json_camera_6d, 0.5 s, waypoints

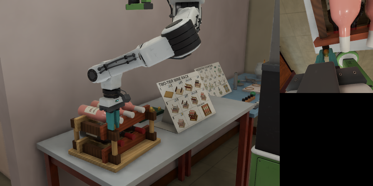R -105 129 1131, 2 96 28, 59 -24 77, 19. Base. Camera 619, -3 -96 -27
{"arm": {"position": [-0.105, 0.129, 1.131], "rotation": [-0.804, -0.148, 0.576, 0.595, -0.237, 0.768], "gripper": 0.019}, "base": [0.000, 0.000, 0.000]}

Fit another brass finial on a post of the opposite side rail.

{"arm": {"position": [-0.103, 0.151, 1.136], "rotation": [-0.804, -0.144, 0.577, 0.594, -0.232, 0.770], "gripper": 0.000}, "base": [0.000, 0.000, 0.000]}
